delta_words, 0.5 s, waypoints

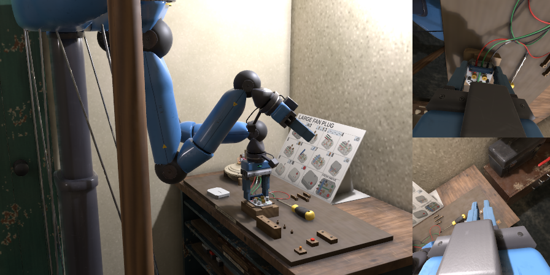R 278 294 1271, 76 65 -1, -2 1 -100, 14. L 161 560 1526, 0 100 0, 91 0 41, 62. Base. Camera 638, 0 23 97, 100 2 0

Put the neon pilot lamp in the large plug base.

R left 10 down 140 near 40 tipaway 19 cw 26 tipleft 24 open 3 L left 20 up 60 away 60 tipaway 5 cw 15 tipright 7 B500500500
